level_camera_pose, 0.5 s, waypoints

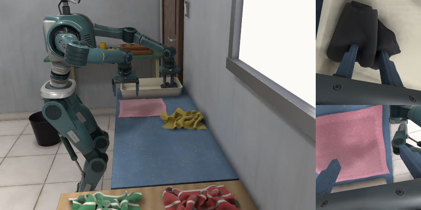R -169 510 1468, -3 97 26, -100 -1 -10, 101. L 56 581 1838, -5 99 17, -93 2 -35, 36. Base. Camera 1428, -1 37 93, 100 2 0
R458628617497597526400499490101 L514645710495599517407502465036 B500500500

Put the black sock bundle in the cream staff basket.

L511645708495598517407502464016
